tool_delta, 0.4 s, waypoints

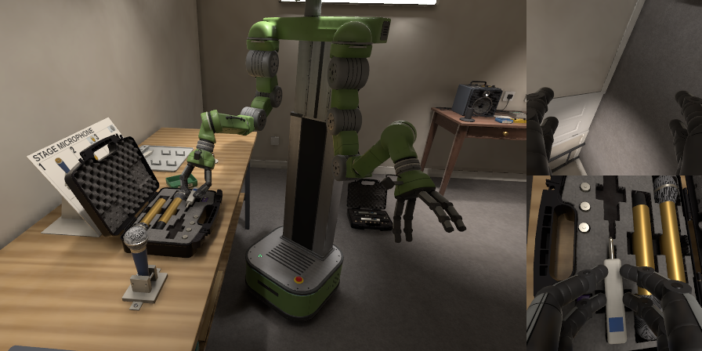R -229 502 886, -23 85 -48, -97 -21 10, 12, tips 18 -14 147, 18 14 146, -18 16 147, -18 -16 147. L 397 417 571, 13 70 -71, -30 70 64, 126, tips 18 74 147, 18 -74 147, -18 -74 147, -18 74 147. Base. Camera 590, 1 44 90, 100 -3 0

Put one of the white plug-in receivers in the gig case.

R494502500499503504501t500500499i500500500m500477490r500523489 L500500500500500500500 B500500500
